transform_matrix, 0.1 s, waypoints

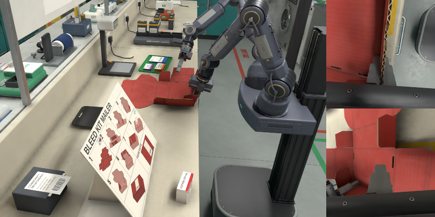R 513 -107 104, 25 61 -75, 8 -79 -61, 0. L 417 73 28, 24 -15 -96, -97 -3 -24, 3. Base. Camera 471 1431 744, 7 -86 -50, -100 -9 3
right matrix: 0.964 0.079 0.254 0.513 -0.095 -0.790 0.606 -0.107 0.249 -0.608 -0.754 0.104; gripper: 0.000
left matrix: -0.008 -0.971 0.237 0.417 -0.989 -0.028 -0.147 0.073 0.149 -0.236 -0.960 0.028; gripper: 0.003
base: 0.000 0.000 0.000

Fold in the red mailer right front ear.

right matrix: 0.955 0.090 0.282 0.459 -0.104 -0.790 0.604 -0.146 0.277 -0.607 -0.745 0.106
left matrix: -0.009 -0.890 0.455 0.413 -0.987 -0.064 -0.145 0.071 0.158 -0.451 -0.879 0.027; gripper: 0.000
